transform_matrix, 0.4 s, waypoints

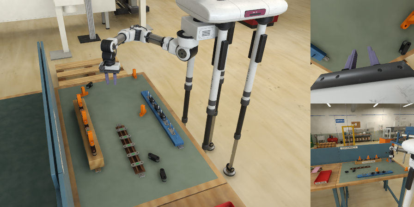R 707 -22 934, -1 1 -100, 87 -49 -1, 32. Base. Camera 990 1347 1738, -31 -76 -57, -93 37 1
matrix: 0.485 0.874 -0.005 0.707 0.874 -0.485 0.008 -0.022 0.005 -0.009 -1.000 0.934; gripper: 0.032
base: 0.000 0.000 0.000

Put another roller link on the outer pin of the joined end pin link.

matrix: 0.708 0.706 0.002 0.818 0.706 -0.708 0.002 -0.144 0.003 0.000 -1.000 0.905
